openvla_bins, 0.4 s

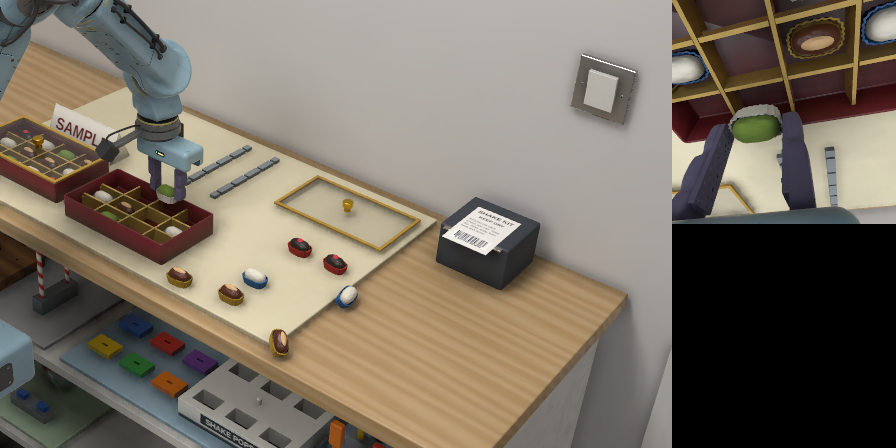R -281 -66 1737, -8 84 53, -81 -36 46, 40. Camera 1850, 8 -84 -54

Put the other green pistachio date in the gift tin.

126 143 137 128 126 127 141
